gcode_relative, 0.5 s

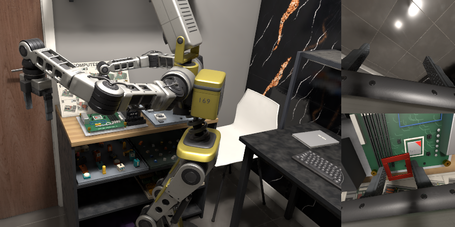R 522 -204 87, -1 0 -100, 68 73 0, 51. L 432 444 332, 0 0 -100, -92 38 0, 110. Base. Camera -227 1270 798, 22 -88 -41, -96 -27 7

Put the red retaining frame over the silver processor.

T1 G91 G1 X14.9 Y40.0 Z-31.0 A0.2 B-0.1 C-3.6 S41.2
